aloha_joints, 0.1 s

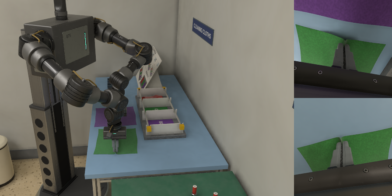R joints 74 24 -111 96 -64 -18 45, 452 -182 819, 0 0 -100, -89 -45 0, 2. L joints 76 -4 -118 100 -65 -19 130, 357 8 832, 0 0 -100, 90 44 0, 2. Torso joints 835. Base. Camera 1083 -1252 1662, -36 84 -41, 92 40 1
[1.325, -0.066, -2.062, 1.750, -1.142, -0.324, 2.264, 0.02, 1.285, 0.417, -1.942, 1.684, -1.113, -0.310, 0.779, 0.02, 0.835, 0.000, 0.000, 0.000]

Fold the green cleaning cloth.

[1.393, -0.040, -2.022, 1.808, -1.177, -0.274, 2.292, 0.01, 1.329, 0.415, -1.944, 1.712, -1.135, -0.281, 0.813, 0.01, 0.837, 0.000, 0.000, 0.000]
